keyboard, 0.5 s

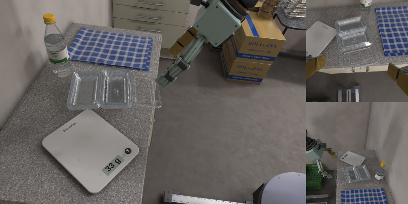R 80 442 553, -53 85 2, 25 13 96, 176. Camera 575, 7 73 68, 100 -9 0

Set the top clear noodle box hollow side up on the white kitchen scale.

> a21 f32 w4 i6 q15 j1
